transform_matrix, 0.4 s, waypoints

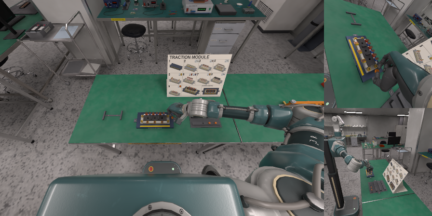R 395 -67 91, -11 9 -99, 76 64 -3, 2, tips 17 34 106, 19 58 108, 6 44 66, -10 41 59, -22 41 53. Base. Head 0 60. Camera 119 -4 689, 50 0 -87, 0 -100 0
matrix: -0.636 0.764 -0.112 0.395 0.759 0.645 0.085 -0.067 0.137 -0.031 -0.990 0.091; gripper: 0.002; thumb: 0.017 0.034 0.106; index: 0.019 0.058 0.108; middle: 0.006 0.044 0.066; ring: -0.010 0.041 0.059; little: -0.022 0.041 0.053
base: 0.000 0.000 0.000
head: 0.002 1.050

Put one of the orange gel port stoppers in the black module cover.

matrix: -0.214 0.975 -0.061 0.408 0.967 0.221 0.128 0.046 0.138 -0.032 -0.990 0.090; gripper: 0.000; thumb: 0.017 0.036 0.105; index: 0.019 0.054 0.106; ring: -0.010 0.041 0.060; little: -0.021 0.040 0.054
